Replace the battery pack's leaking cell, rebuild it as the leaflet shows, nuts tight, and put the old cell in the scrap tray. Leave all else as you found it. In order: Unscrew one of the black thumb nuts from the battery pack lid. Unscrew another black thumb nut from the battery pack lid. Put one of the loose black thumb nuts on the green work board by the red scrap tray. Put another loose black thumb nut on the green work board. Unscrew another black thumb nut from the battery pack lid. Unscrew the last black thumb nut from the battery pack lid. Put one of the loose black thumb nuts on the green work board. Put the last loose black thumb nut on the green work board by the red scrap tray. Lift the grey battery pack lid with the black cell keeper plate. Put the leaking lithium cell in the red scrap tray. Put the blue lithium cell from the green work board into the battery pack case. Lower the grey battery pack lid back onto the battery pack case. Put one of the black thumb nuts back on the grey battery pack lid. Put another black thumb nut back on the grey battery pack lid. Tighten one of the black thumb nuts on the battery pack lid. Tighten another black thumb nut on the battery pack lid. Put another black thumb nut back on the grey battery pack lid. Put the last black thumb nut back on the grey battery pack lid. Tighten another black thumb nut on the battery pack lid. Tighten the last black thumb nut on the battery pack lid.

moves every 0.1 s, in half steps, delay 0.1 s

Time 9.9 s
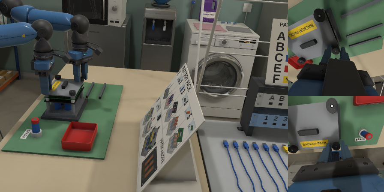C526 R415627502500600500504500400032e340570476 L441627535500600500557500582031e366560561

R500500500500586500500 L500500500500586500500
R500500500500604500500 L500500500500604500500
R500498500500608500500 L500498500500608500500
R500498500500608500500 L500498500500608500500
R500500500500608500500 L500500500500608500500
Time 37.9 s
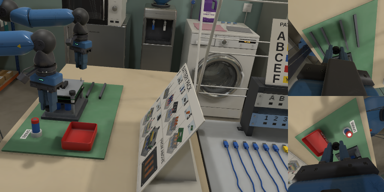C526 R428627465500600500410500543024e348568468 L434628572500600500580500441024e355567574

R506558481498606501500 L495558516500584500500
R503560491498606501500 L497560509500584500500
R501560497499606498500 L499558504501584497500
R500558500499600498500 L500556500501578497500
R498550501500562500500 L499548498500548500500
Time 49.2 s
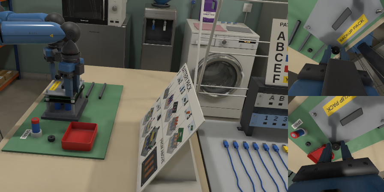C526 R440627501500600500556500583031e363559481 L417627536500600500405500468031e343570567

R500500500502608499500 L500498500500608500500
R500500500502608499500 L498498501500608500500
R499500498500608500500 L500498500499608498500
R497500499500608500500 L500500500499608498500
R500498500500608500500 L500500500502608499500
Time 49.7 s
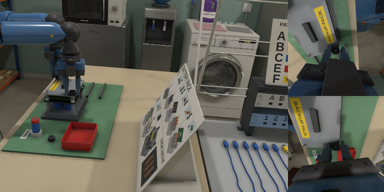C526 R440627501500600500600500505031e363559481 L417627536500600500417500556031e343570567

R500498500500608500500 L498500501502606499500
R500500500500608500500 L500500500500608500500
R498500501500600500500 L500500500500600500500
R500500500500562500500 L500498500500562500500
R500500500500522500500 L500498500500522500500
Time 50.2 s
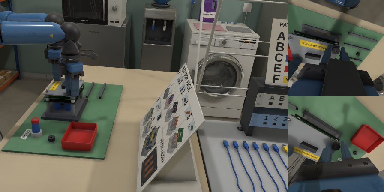C526 R440627501500600500553500415031e363559481 L417627536500600500509500600031e343570567

L500500500
R500498500500500500469 L500500500500500500469
hold
hold
hold
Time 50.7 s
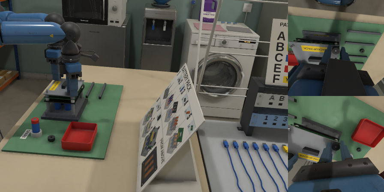C526 R440627501500600500549500413023e363559481 L417627536500600500513500599031e343570567

hold
hold
hold
hold
R500500500500454500500 L498500501500454500500
R500500500500408500500 L498500501500408500500
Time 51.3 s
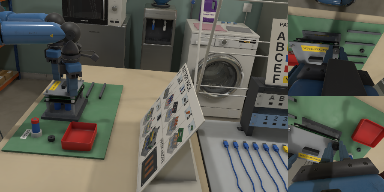C526 R440627501500600500553500415022e363559481 L417627536500600500509500600022e343570567

R500500500500394500500 L500500500500394500500
R500500500500392500500 L500500500500392500500
R500500500500392500500 L500500500500392500500
R500500500500392500500 L500500500500392500500
R500500500500392500500 L500500500500392500500
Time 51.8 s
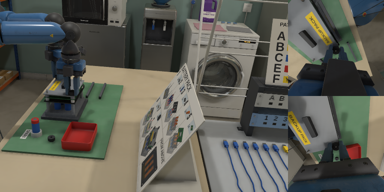C526 R440627501500600500599500511022e363559481 L417627536500600500414500551022e343570567

R500500500500392500500 L500500500500392500500
R500500500500392500500 L500500500500392500500
R500500500500392500500 L500500500500392500500
R500500500500392500500 L500500500500392500500
R500500500502390499500 L500500500500392500500
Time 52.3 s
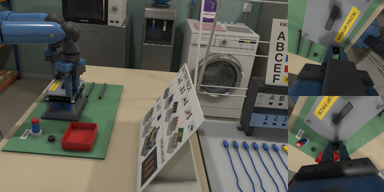C526 R440626501500600500552500586022e363559481 L417627536500600500407500462022e343570567

R500500500502392499500 L500500500500392500500
R500500500500392500500 L500500500500392500500
R500500500500392500500 L500500500500392500500
R500500500500392500500 L500500500500392500500
R500500500500392500500 L500500500500392500500
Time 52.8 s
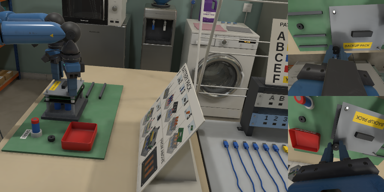C526 R440626501500600500444500583022e363559481 L417627536500600500495500400022e343570567

R500500500500392500500 L500500500500392500500
R500500500500392500500 L500500500500392500500
R500500500500392500500 L500500500500392500500
R500500500500392500500 L500500500500390500500
R500500500500392500500 L500500500500392500500
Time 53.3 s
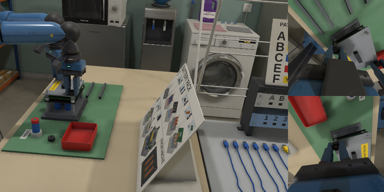C526 R440626501500600500400500495022e363559481 L417626536500600500583500444022e343570567

R500500500500392500500 L500500500500392500500
R500500500500392500500 L500500500500392500500
R500500500500392500500 L500500500500392500500
R500500500500392500500 L500500500500392500500
R500500500500392500500 L500500500500392500500
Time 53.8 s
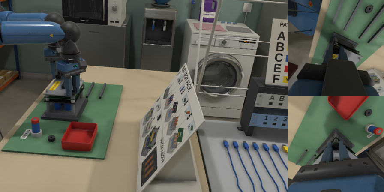C526 R440626501500600500444500417022e363560481 L417626536500600500595500533022e343570567

R500500500500400500510 L500500500500400500510
R500500500500438500509 L500500500500438500509
R500500500500478500500 L500500500500478500500
hold
hold
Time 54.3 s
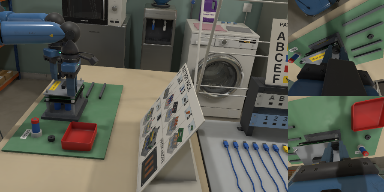C526 R440626501500600500500500400022e363560481 L417626536500600500560500580031e343570567

hold
hold
hold
hold
hold
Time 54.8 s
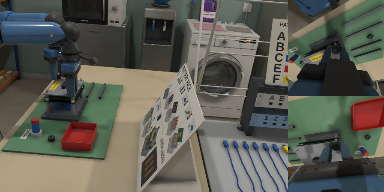C526 R440626501500600500499500400031e363560481 L417627536500600500561500579031e343570567

R500498500500508500500 L498498501500508500500
R498498501500546500500 L498498501500546500500
R498498501500586500500 L500500500500586500500
R500500500500604500500 L500500500500604500500
R500500500500608500500 L500500500500608500500
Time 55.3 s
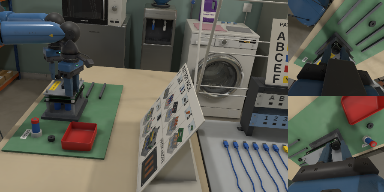C526 R440626501500600500448500415031e363560481 L417626536500600500593500537031e343570567

R500500500500608500500 L500500500500608500500
R500500500500608500500 L500500500500608500500
R500500500500608500500 L500498500500608500500
R498500501500608500500 L498498501500608500500
R498498501500608500500 L498500501500608500500
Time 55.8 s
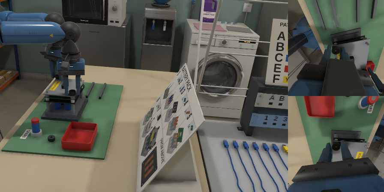C526 R440626501500600500400500501031e363560481 L417626536500600500579500439031e343570567

R500498500500608500500 L500500500500608500500
R500500500500608500500 L500500500500608500500
R500500500500608500500 L500500500500608500500
R500500500502608499500 L500500500500608500500
R500500500502608499500 L500500500500608500500
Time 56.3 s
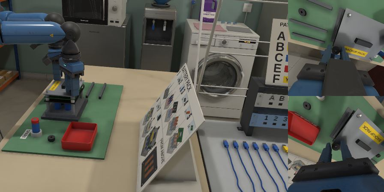C526 R440626501500600500441500581031e363559481 L417627536500600500499500400031e343570567

R497500499500608500500 L500498500500608500500
R500498500500608500500 L498498501502608499500
R500498500500608500500 L500500500502608499500
R500500500500608500500 L500500500500608500500
R500500500500608500500 L500500500500608500500
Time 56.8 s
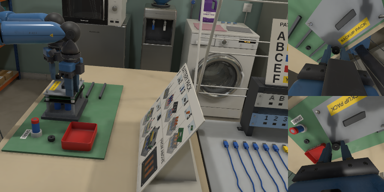C526 R440626501500600500538500592031e363559481 L417627536500600500414500449031e343570567

R500500500502608499500 L498500501500608500500
R498500501502606499500 L498500501500608500500
R498500501500608500500 L500498500500608500500
R500498500500608500500 L499498498500606500500
R500498500500608500500 L500500500500608500500
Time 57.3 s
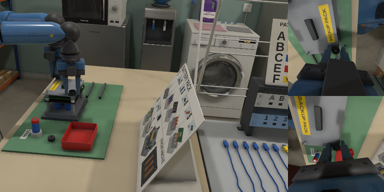C526 R440626501500600500599500515031e363560481 L417626536500600500412500548031e343570567

R500500500500608500500 L500500500500608500500
R500500500500608500500 L500498500500608500500
R500498500500608500500 L500498500500608500500
R500498500500600500500 L500500500499600498500
R500500500500562500500 L500500500499562498500
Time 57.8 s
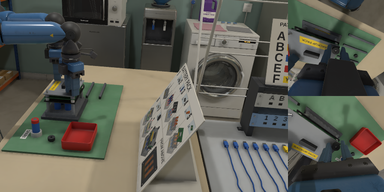C526 R440626501500600500557500418031e363559481 L417626536500600500503500600031e343570567

R498500501500522500500 L500500500500522500500
hold
R500500500500500500469 L498500501500500500469
hold
hold
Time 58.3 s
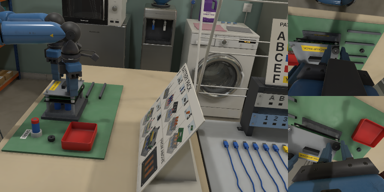C526 R440626501500600500549500413031e363559481 L417627536500600500513500599031e343570567

hold
L500498500
hold
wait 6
R498498501500454500500 L500496500500454500500
R498498501500408500500 L500496500500408500500
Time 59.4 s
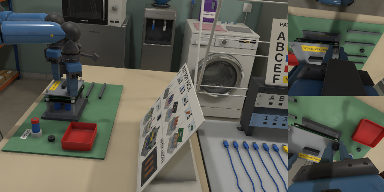C526 R440626501500600500561500421024e363559481 L417627536500600500499500600023e343570567

R498498501500392500500 L500496500500394500500
R499498498500392500500 L500496500500392500500
R499498498500392500500 L500496500500392500500
R499498498500394500500 L500496500500392500500
R500498500500392500500 L500496500500392500500
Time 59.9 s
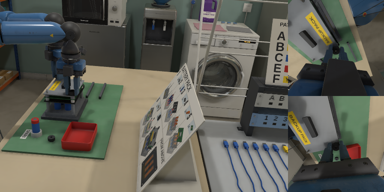C526 R440626501500600500599500511024e363559481 L417626536500600500414500551023e343570567

R500498500500392500500 L500496500500392500500
R500498500500392500500 L500496500500392500500
R500498500500392500500 L500496500500392500500
R500498500500392500500 L500496500500392500500
R500498500500392500500 L500496500500392500500
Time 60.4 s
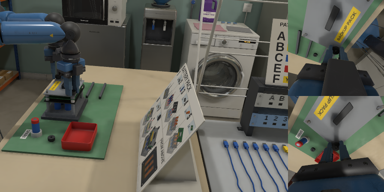C526 R440626501500600500542500591024e363559481 L417626536500600500412500453023e343570567

R500498500500392500500 L500496500500392500500
R500498500500392500500 L500496500500392500500
R500498500500392500500 L500496500500392500500
R500498500500392500500 L500498500500392500500
R500498500500392500500 L500498500500392500500
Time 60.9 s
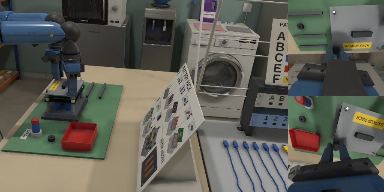C526 R440626501500600500444500583024e363559481 L417626536500600500495500400023e343570567

R500498500500392500500 L500498500500392500500
R500498500500392500500 L500496500500392500500
R500498500500392500500 L500496500500392500500
R500498500500392500500 L500496500500392500500
R498498501500392500500 L500498500500392500500
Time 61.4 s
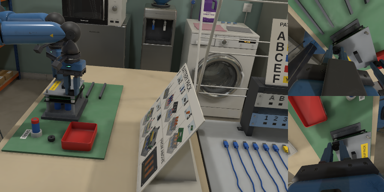C526 R440626501500600500400500495024e363559481 L417626536499600500583500444023e343570567

R498498501500392500500 L500498500500392500500
R498498501500392500500 L500496500500392500500
R498498501500392500500 L500496500500392500500
R498498501500392500500 L500496500500392500500
R498498501500392500500 L500496500500392500500
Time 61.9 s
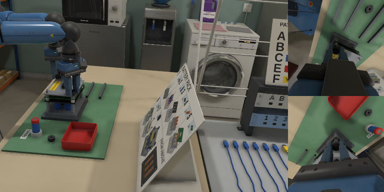C526 R440626501500600500444500417024e363559481 L417626536500600500594500533023e343570567

R498498501500400500510 L500496500500400500510
R498498501500438500507 L500496500500438500508
R498498501500478500500
hold
L498500501501500502500
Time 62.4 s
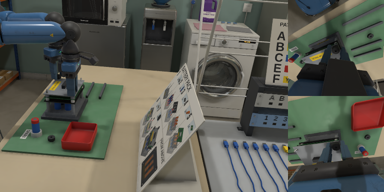C526 R440626501500600500500500400031e363559481 L417626536500600500561500579031e343570567

hold
R500500500500508500500 L498500501500508500500
R500500500500546500500 L497500499500546500500
R500500500500586500500 L499500498500586500500
R500500500500604500500 L500500500500604500500
